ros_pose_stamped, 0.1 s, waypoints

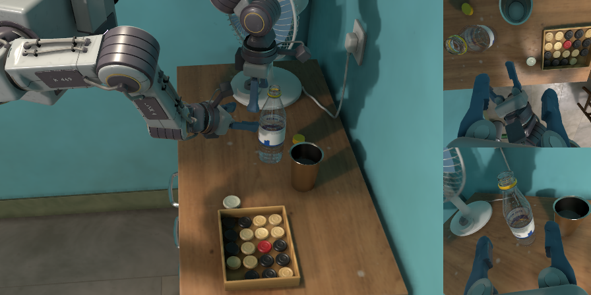R 401 69 170, 56 72 -40, 79 -61 0, 72. L 445 30 270, 0 0 -100, 4 -100 0, 72. Base. Camera 648 -805 896, -24 70 -67, 95 31 -2
right_pose: {position: {x: 0.4006, y: 0.0694, z: 0.1703}, orientation: {x: -0.751, y: -0.368, z: -0.494, w: 0.240}}
right_gripper: {position: 0.0720}
left_pose: {position: {x: 0.4448, y: 0.0296, z: 0.2701}, orientation: {x: -1.000, y: -0.022, z: -0.001, w: 0.000}}
left_gripper: {position: 0.0719}
base: {forward: 0.0000, left: 0.0000, turn_left: 0.000}

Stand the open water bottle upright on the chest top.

right_pose: {position: {x: 0.3994, y: 0.0680, z: 0.1750}, orientation: {x: -0.749, y: -0.368, z: -0.494, w: 0.242}}
left_pose: {position: {x: 0.4453, y: 0.0299, z: 0.2699}, orientation: {x: -1.000, y: -0.022, z: -0.001, w: 0.001}}
base: {forward: -0.0001, left: 0.0000, turn_left: 0.000}
